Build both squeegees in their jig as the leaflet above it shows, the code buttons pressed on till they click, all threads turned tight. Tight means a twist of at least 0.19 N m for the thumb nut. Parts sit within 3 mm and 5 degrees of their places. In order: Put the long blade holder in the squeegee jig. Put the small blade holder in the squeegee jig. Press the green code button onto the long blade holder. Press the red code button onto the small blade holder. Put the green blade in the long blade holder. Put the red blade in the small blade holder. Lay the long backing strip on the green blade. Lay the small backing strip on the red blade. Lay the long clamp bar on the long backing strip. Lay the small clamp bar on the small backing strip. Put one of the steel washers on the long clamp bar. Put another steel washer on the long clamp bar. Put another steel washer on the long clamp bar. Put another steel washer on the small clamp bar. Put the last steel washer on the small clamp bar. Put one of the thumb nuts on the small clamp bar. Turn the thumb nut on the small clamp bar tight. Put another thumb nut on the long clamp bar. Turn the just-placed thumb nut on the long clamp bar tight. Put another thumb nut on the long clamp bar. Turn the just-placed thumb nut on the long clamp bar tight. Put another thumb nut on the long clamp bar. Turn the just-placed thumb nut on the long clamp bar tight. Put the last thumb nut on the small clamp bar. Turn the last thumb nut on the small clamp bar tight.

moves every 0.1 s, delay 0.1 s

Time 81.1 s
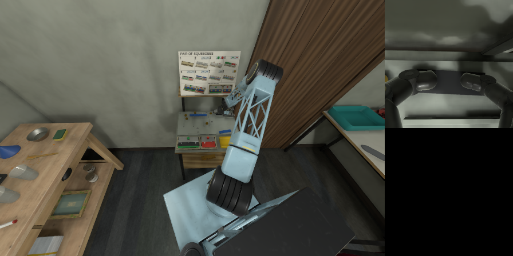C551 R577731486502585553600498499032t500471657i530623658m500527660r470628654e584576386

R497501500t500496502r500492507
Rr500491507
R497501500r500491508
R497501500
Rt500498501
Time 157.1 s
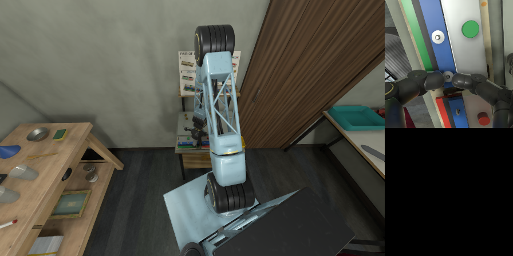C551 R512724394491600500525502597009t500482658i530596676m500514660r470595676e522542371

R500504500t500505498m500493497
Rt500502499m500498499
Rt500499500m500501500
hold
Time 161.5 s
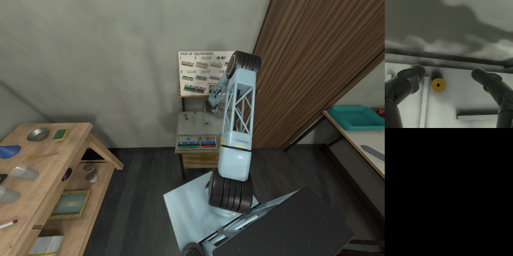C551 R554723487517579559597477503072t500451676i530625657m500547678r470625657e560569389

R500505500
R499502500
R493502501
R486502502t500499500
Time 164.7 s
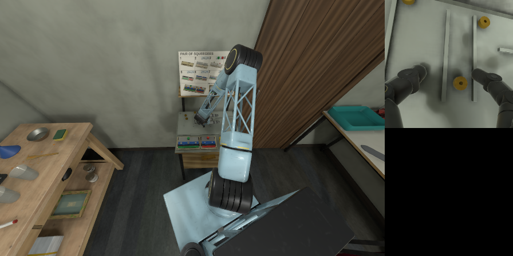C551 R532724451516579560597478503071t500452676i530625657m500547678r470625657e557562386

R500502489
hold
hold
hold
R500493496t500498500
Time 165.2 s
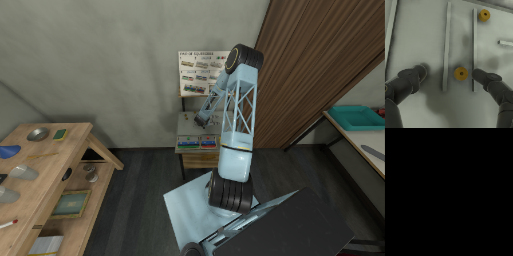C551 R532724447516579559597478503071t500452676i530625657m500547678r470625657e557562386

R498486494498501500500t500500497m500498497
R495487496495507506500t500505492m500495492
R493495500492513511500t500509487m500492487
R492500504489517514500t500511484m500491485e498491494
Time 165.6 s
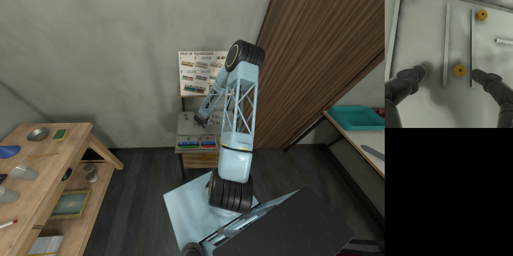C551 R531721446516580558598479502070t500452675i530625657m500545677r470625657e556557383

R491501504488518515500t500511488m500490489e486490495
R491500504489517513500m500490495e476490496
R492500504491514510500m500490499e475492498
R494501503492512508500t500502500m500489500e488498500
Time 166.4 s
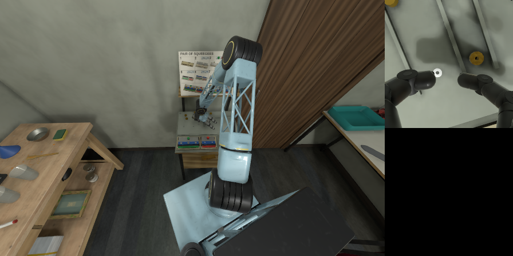C551 R526722447507595531593505463030t500469657i530625657m500523660r470625657e554555382

R492503504487519508500t500504500
R491503504486520508500t500504500
R492503503488518507500t500504500
R495502502491513505500t500500499m500498499
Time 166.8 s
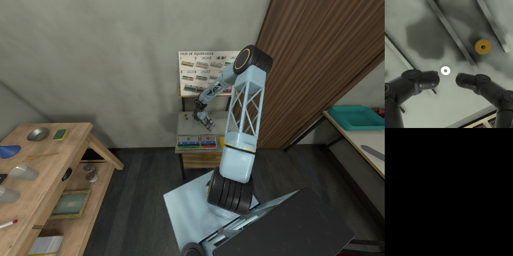C551 R522723449502599510577505437021t500475658i530625657m500520660r470625657e568565385

R496501501495507502500t500500499m500499500
hold
Rt500502500m500501500
hold
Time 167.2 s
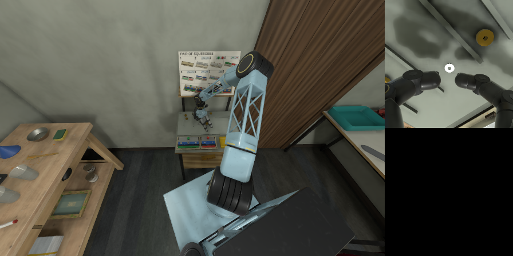C551 R520724449499600502569502427019t500476657i530625657m500519660r470625657e572570387

hold
R499508498
R499517497
R499522497
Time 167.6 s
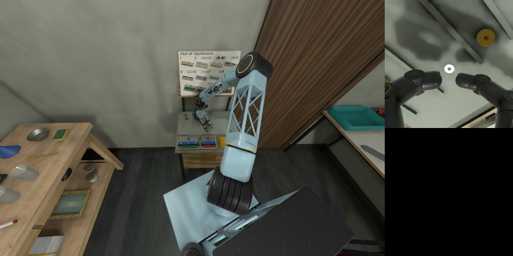C551 R520726449499600502569502427018t500478657i530625657m500520660r470625657e571570387

R500520498
R499512499
R499505500
hold
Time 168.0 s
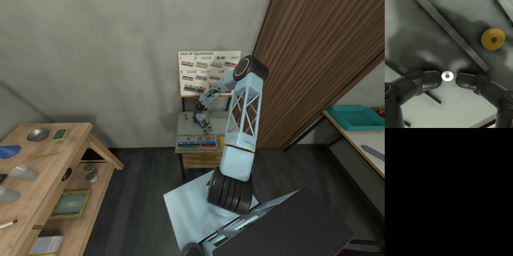C551 R520732448499600502569502427018t500478657i530625657m500520660r470625657e570575390

Rm500500501
Rt500504501m500496501
R500500500500500501500
Rt500505500m500496500
Rt500504500m500495501
Rt500504500
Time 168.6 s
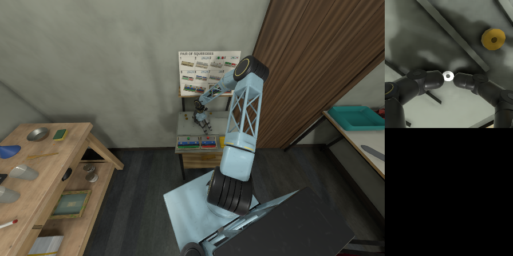C551 R520732448498600502569502427011t500481658i530625657m500516660r470625657e571575390

Rt500500499m500498499r500499501
Rt500502497i500495504m500494496r500494505
Rt500504496i500493506m500491494r500493506
R499498500i500493506r500493506
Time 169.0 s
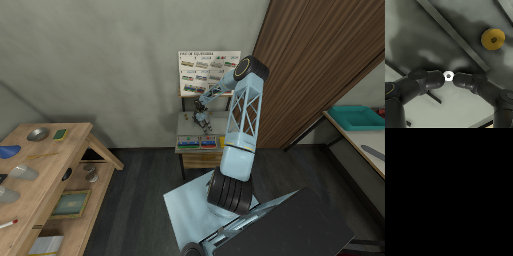C551 R520732448498600502569502427010t500482658i530624657m500515660r470624658e571575390

R499494500t500506497i500492506m500491496r500492506
R499489500i500492506r500492506
R500486500i500492506r500492506
R501483500i500492505r500492505
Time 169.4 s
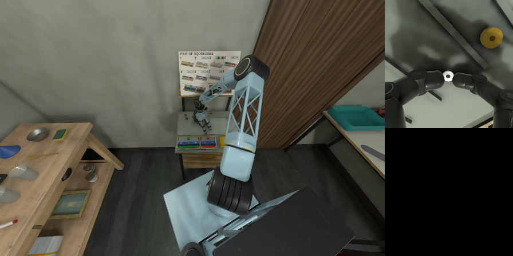C551 R520730448498600501569502427010t500482658i530616664m500515660r470616664e571574389

R501482500i500492505r500492505
R500486500i500492505r500492505
Ri500492505r500492505
Ri500492505r500492505
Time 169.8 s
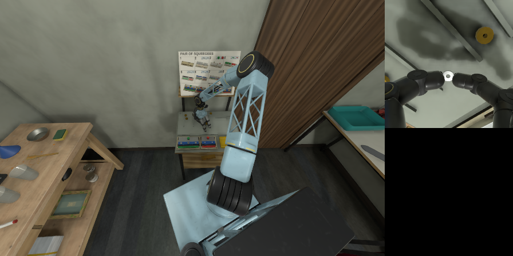C551 R520724448498600502569503427010t500482658i530608669m500515660r470608669e572569386

Ri500492504r500492504
R500500499
R501496491
R501490480i500497501r500497501
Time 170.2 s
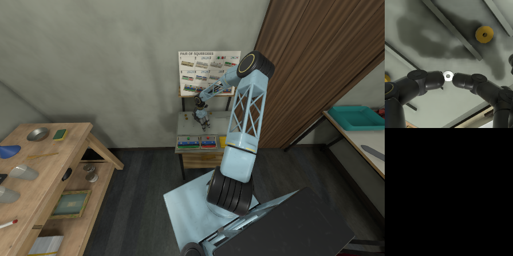C551 R520723448498600502569503427010t500482658i530597675m500515660r470597675e572569386

R501482466
R501477455
R503478447e495459473
R506484442e493461473
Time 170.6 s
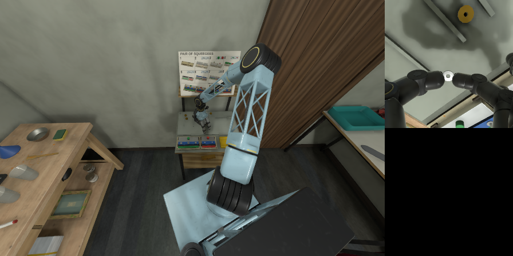C551 R520717435498600502569503427010t500482658i530594676m500515660r470594676e572559380

R509495441499501500500e492470478
R513507441499502500500e490479485
R515514444499502500500
R514516446499502500500
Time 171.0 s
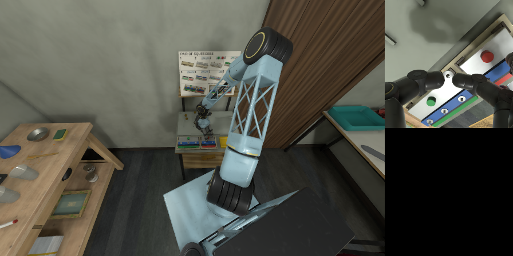C551 R524714412498600503568503426010t500482658i530594676m500515660r470594676e568545371

R511513457499502500500
R508509469
R505505484
R502502493
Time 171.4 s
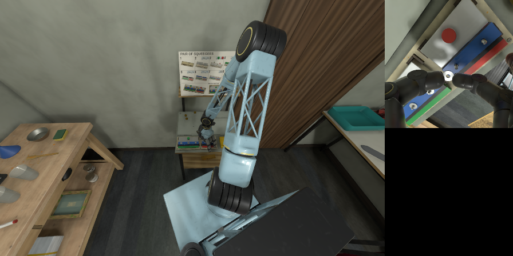C551 R529720394498600503566504425010t500482658i530594676m500515660r470594676e559541369

hold
hold
R504503504
R508505507
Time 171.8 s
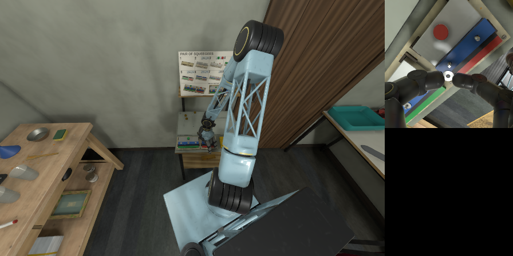C551 R529720392498600502566503425010t500482658i530594676m500515660r470594676e557540369

R507506505
R503506501
R499506499
R499506499
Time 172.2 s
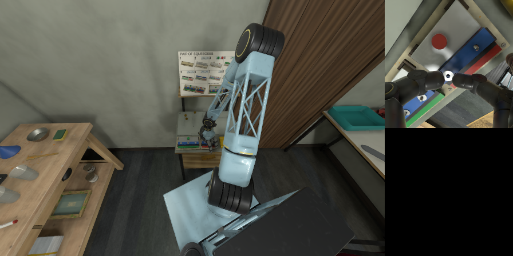C551 R531722394498600502566503425010t500482658i530594676m500515660r470594676e559543371

hold
hold
Rt500507497m500491495
hold
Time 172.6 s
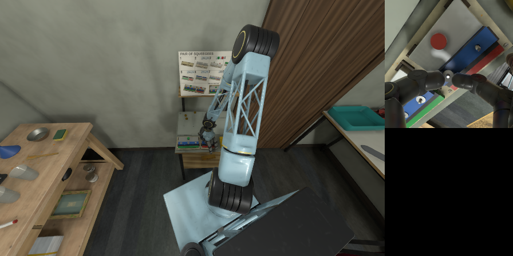C551 R531724394498600502566503425009t500482658i530594676m500514660r470594676e557544372

hold
R500502500
R500504500t500505497m500493496
Rt500502499m500497499
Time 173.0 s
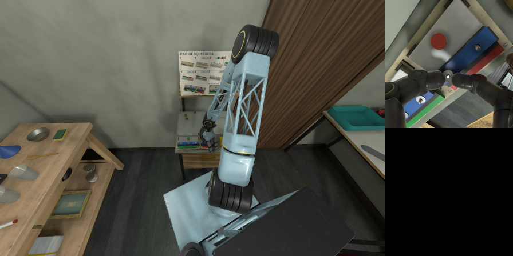C551 R531724394498600502566503425009t500482659i530594676m500514660r470594676e557544372

Rt500499500m500500501
Rm500501500
Rt500498500
Rt500497500i500509496m500503500r500509496
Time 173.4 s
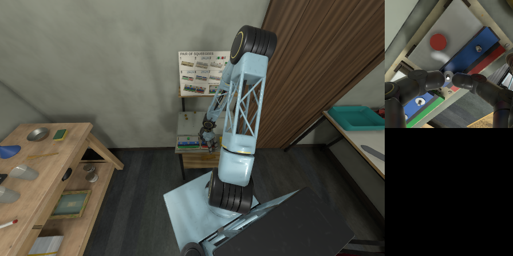C551 R531725394498600502566503425009t500482658i530594676m500514660r470594676e556544373

Rt500496499i500517491m500505500r500517491
R500500500i500517491r500517491
Ri500516489m500503500r500516489
Rt500499500i500514489r500514489
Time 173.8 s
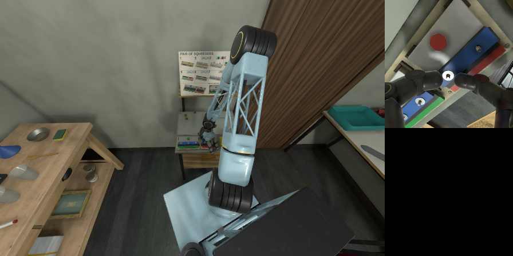C551 R531725394498600502566503425015t500479658i530606671m500518660r470606671e556544373

Ri500511491r500511491
Rr500508494
Ri500504497
hold
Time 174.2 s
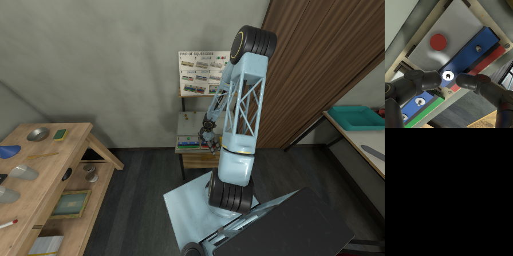C551 R531725394498600502566503425019t500477658i530623658m500520660r470624657e556544373

hold
R500488500
R498477503500500499500t500499500m500502500
R489477517502499497500t500495500m500506500
R476487534503497495500t500492500m500509500
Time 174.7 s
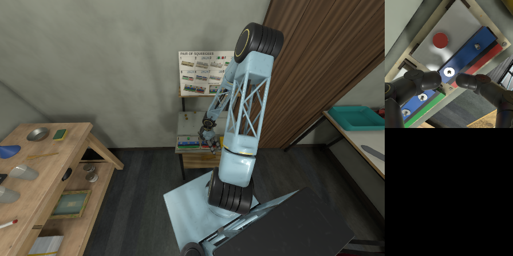C551 R531720394499600502566503425019t500477658i530625657m500520660r470625657e560541369

R466496549504496493500t500489501m500511500
R464500553505496491500t500488502m500511502
R463501554506495491500t500488508m500511508
R462501555506495491500t500489511m500510511
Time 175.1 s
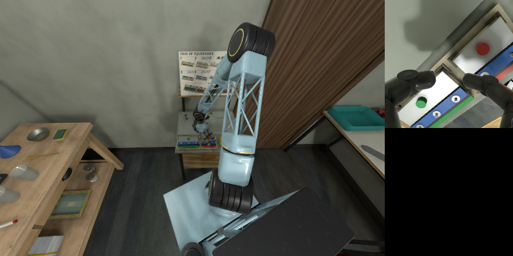C551 R522717408506600506569501427037t500469658i530625657m500530660r470625657e551544373

R463501555506495491500t500489515m500511515
R464501555507495491500
R462501555507495491500m500504506
R462501555506496490500t500497503
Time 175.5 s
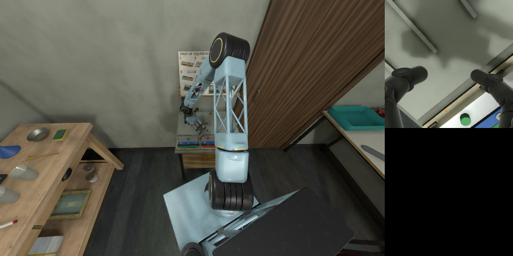C551 R505718434519597515574496433069t500454673i530625657m500546676r470625657e537552381

R463502555506496490500t500500501
R464502555506495490500t500501499
R465502554506495491500t500501499
R468501552505496492500
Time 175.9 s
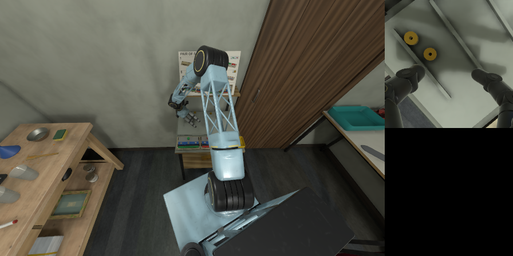C551 R490718456531592523577490438072t500451677i530625657m500547678r470625657e522565388

R478501542504497494500
R490500531
R498500517
R500500506502500500500
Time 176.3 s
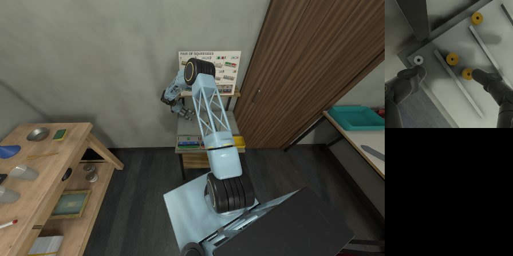C551 R481718472537589527579485440071t500452676i530625657m500547678r470625657e513578393

hold
hold
R506507504
R510513507499500501500
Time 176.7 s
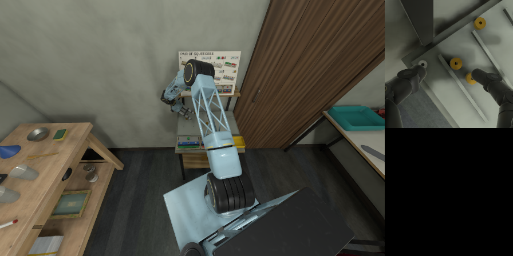C551 R480718475537588529579486440071t500452676i530625657m500547678r470625657e512578393

R509515506
R506512503
R503511500
R501509501
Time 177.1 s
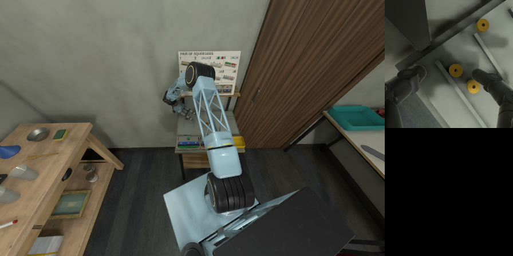C551 R483723477537589528579486440071t500452676i530625657m500547678r470625657e514582395

R500505501
R500502499
R502502492e497495497
R503502485t500499500
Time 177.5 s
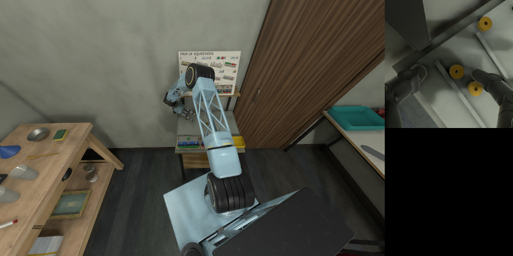C551 R484725477536589528579487440071t500452676i530625657m500547678r470625657e514584396

R504501480t500499500
R504501480
R504501481
R502501480
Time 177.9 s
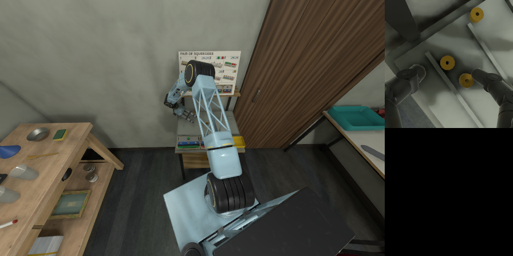C551 R485725471536589529579487440073t500450676i530625657m500547678r470625657e513579394

R501501480
R501501480t500501501
R500501480
R500502480
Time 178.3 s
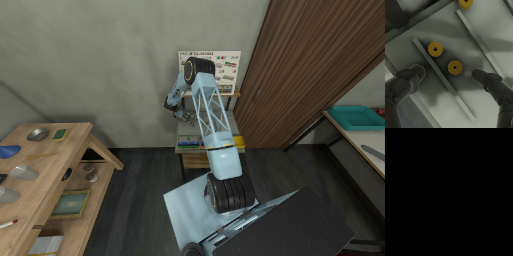C551 R486725464536589529579487440073t500450676i530625657m500547678r470625657e513574391

R500502480
R501502480t500502500
R501502480
R501502480
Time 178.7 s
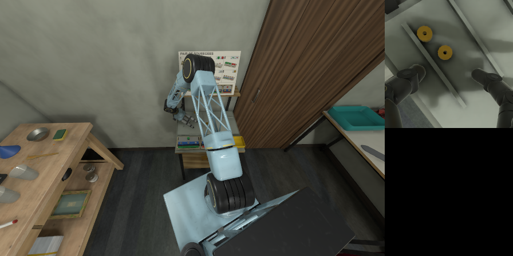C551 R486725456536589529579488440073t500450676i530625657m500547678r470625657e511570389

R501502480t500502500
R501502480
R501502479
R501502479
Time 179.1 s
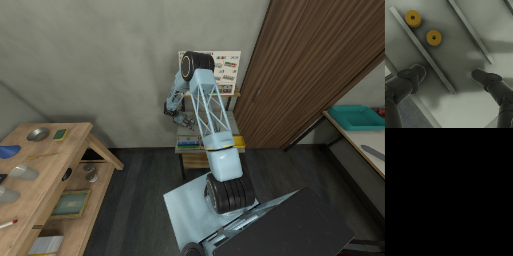C551 R486725449536589529579488440072t500451676i530625657m500547678r470625657e510567387

R500502480
R500502480
R501502481
R501502482
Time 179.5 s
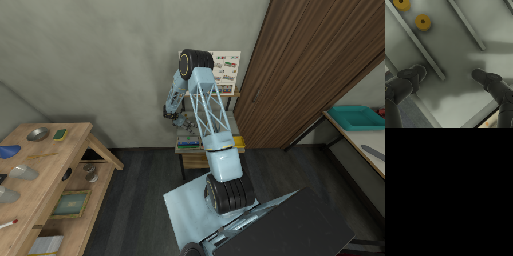C551 R486725440536589529579488440072t500451676i530625657m500547678r470625657e508564385

R500502489
R500502495
Rt500502499
hold
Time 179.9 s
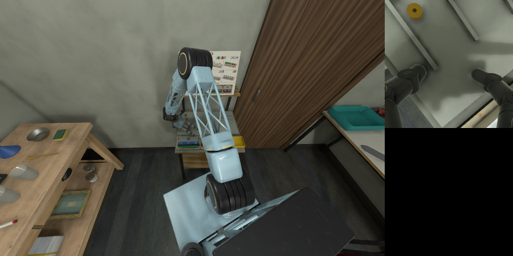C551 R487725436536589529579488440072t500451676i530625657m500547678r470625657e507562384

R500500499
R498492498498499499500t500501500
R496484498497497499500t500502497m500498497
R495485500493487498500t500504492m500494492
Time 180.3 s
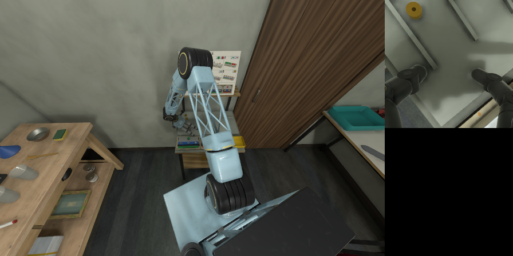C551 R487724435536589528579487440070t500453675i530625657m500547678r470625657e508562383

R496494503487476497500t500507487m500492487
R496501506484470497500t500509485m500491485
R496501507485469498500t500510489m500491490
R496501505486468498500m500490495
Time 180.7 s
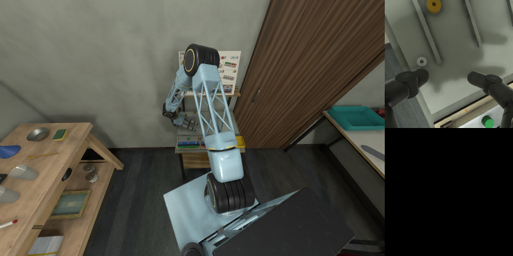C551 R484721436532592524592476468053t500460664i530625657m500537665r470625657e515561384

R497501505486468498500t500504498m500489499
R497502506487468499500t500503500m500489500
R497501507487468500500t500503501m500495500
R496501506488467500500t500505502m500495500
